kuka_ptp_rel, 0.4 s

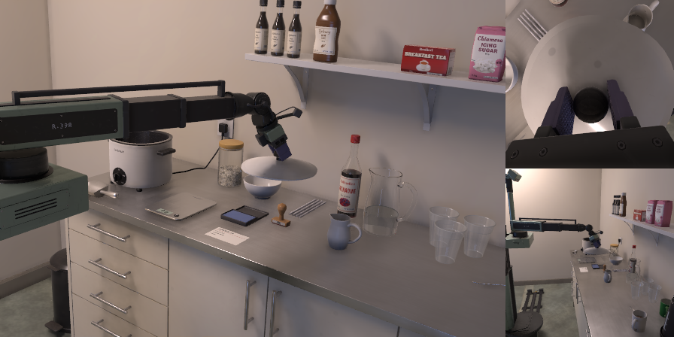R joints 18 146 146 -10 -61 -161, 787 -266 279, 42 -29 -86, -56 -83 0, 44. Torso joints 877. Base. Camera -625 -1102 737, 79 53 -30, 57 -82 5

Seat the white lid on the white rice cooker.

PTP_REL {A1 -8.94, A2 -7.2, A3 -7.1, A4 -0.20, A5 -0.15, A6 0.30}
GRIP(33.7)
